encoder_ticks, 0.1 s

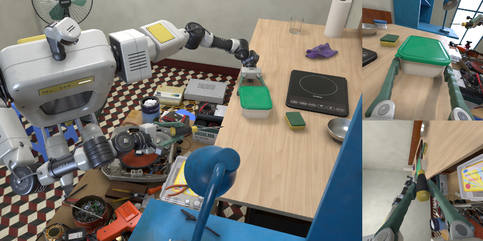R joints 92 -7 -51 84 -55 -3 -55, 492 313 146, -15 96 -24, 35 -17 -92, 28. L joints -45 69 54 49 -29 90 -142, 292 827 32, 83 -51 -22, -53 -85 0, 124. Torso joints 341. Camera 1375 -150 988, -69 37 -62, 47 88 0
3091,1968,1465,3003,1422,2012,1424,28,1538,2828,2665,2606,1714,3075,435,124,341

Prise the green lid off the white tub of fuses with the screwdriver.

3091,1968,1465,3004,1423,2012,1423,0,1536,2825,2672,2617,1711,3066,435,124,341
